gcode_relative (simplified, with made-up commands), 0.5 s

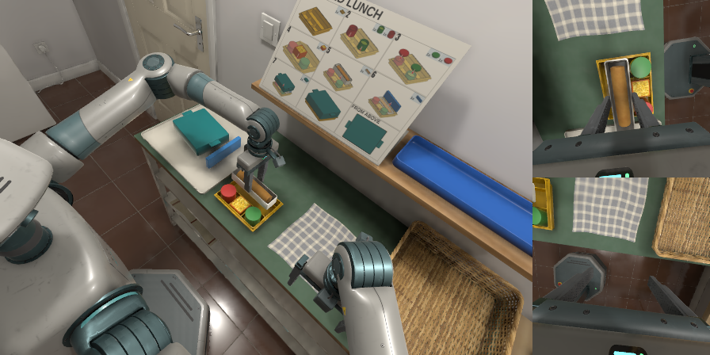R 392 -426 189, 0 0 -100, 0 -100 0, 128. L 568 -59 106, 0 0 -100, -100 -1 0, 50. Base. Camera 171 -380 825, 49 34 -80, 68 -72 11

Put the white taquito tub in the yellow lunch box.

T2 G91 G1 X-0.3 Y-0.3 Z-35.9 A0.0 B0.1 C0.5 S45.4
